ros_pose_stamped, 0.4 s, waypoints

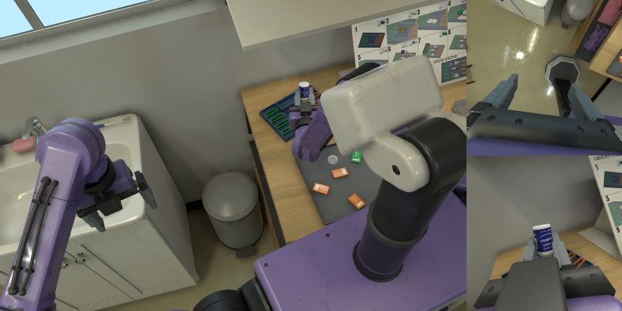R 656 -223 928, 89 -45 -3, -45 -89 0, 31. L 340 341 1205, 0 0 -100, 0 -100 0, 94. Base. Camera -71 197 1827, 56 -12 -82, -39 -91 -14
right_pose: {position: {x: 0.6557, y: -0.2231, z: 0.9277}, orientation: {x: 0.699, y: -0.166, z: 0.677, w: 0.161}}
right_gripper: {position: 0.0305}
left_pose: {position: {x: 0.3396, y: 0.3406, z: 1.2046}, orientation: {x: 1.000, y: 0.000, z: 0.000, w: 0.001}}
left_gripper: {position: 0.0940}
base: {forward: 0.0000, left: 0.0000, turn_left: 0.000}

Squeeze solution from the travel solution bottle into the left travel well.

right_pose: {position: {x: 0.6554, y: -0.2236, z: 0.9279}, orientation: {x: 0.699, y: -0.169, z: 0.677, w: 0.159}}
right_gripper: {position: 0.0010}
left_pose: {position: {x: 0.3405, y: 0.3409, z: 1.2048}, orientation: {x: 1.000, y: 0.004, z: -0.001, w: 0.000}}
